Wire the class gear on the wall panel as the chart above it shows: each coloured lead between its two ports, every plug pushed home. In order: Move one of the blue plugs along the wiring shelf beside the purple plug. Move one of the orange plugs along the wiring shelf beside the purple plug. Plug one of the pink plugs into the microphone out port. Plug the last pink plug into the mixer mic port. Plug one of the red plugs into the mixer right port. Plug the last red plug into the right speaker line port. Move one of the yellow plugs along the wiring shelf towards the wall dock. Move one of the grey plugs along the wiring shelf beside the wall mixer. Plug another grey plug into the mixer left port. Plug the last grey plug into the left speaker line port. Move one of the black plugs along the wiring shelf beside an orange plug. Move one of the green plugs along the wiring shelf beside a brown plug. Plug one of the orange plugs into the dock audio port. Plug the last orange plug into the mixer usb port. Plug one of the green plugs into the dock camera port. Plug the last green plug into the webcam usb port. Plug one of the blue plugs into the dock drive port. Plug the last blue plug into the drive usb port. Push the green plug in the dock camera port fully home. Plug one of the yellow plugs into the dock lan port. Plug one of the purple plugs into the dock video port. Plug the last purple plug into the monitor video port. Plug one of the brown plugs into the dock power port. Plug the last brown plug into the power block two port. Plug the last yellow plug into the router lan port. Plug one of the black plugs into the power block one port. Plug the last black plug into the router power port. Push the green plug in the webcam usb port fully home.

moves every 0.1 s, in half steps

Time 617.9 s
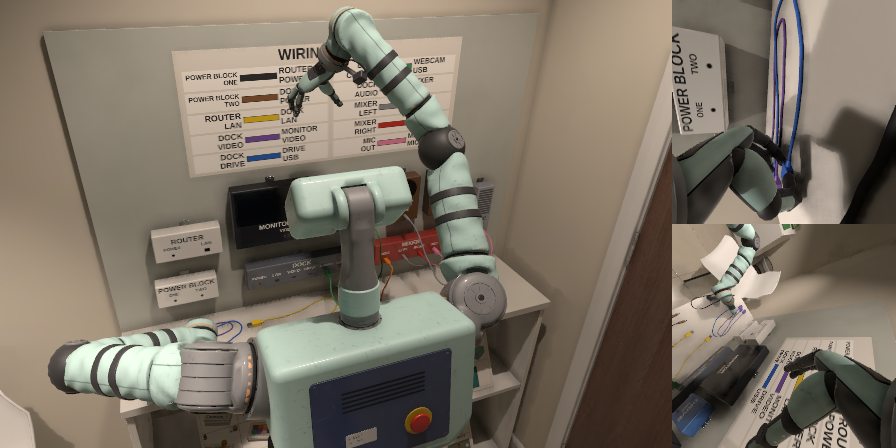C529 R491576521512584553402518493081t513490603i518589604m503590605e554585480 L395731484440579487526504404005t514474590i516449591m505463556e386665413

hold
L501498497t502488495i502512494m500500498
L501490497t503481490i503517489m500499498
L501478497t503480489i503519488e497484502
L502460499i501518488e493474500
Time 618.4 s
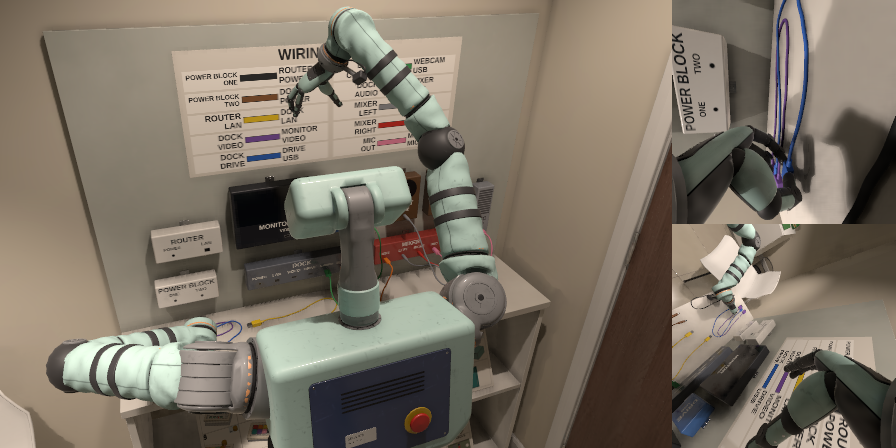C529 R491576521512584553402519493081t513490603i518589604m503590605e554585480 L394730484440579486526503404005t514473590i517450591m505463554e385664413

L503444498t502485492i502515491m500499498e493470497
L503424498t502489494i502511494e491462494
L502408499t502490495i502510495e490454492
L502398499500500500500t501488494i502512494e490448492
